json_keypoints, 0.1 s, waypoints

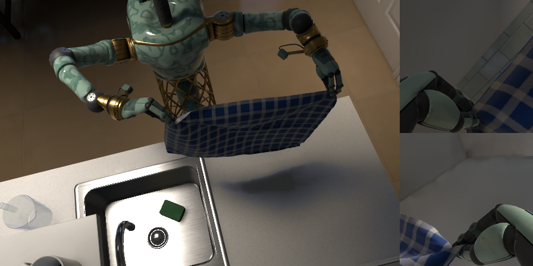R 475 -39 1446, 49 70 -52, 23 47 85, 0, tips 9 38 104, 18 38 104, 2 43 108. L 468 396 1362, 57 17 -80, -78 -19 -59, 0, tips 12 -33 105, 18 -41 105, 4 -39 106. Camera 874 36 2182, -42 -1 -91, 21 97 -11
{"right": {"points": [416.6, -123.7, 1508.0, 472.7, -44.0, 1437.3, 477.3, -34.6, 1454.4], "thumb": [8.8, 37.8, 103.6], "index": [18.0, 37.7, 103.9], "middle": [1.7, 42.7, 107.5]}, "left": {"points": [400.1, 375.4, 1458.5, 460.6, 394.3, 1356.1, 476.3, 398.1, 1368.0], "thumb": [12.2, -33.1, 105.4], "index": [18.0, -41.1, 105.2], "middle": [4.1, -38.6, 105.6]}}

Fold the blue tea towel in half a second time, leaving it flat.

{"right": {"points": [421.2, -122.6, 1490.3, 470.3, -41.4, 1416.1, 474.6, -31.3, 1432.8], "thumb": [17.3, 66.3, 87.6], "index": [14.9, 21.2, 94.2], "middle": [5.0, 27.8, 98.8]}, "left": {"points": [396.1, 375.5, 1481.4, 457.9, 406.7, 1382.9, 473.2, 409.6, 1395.4], "thumb": [16.5, -66.6, 87.7], "index": [14.9, -19.5, 93.4], "middle": [4.1, -28.2, 99.3]}}
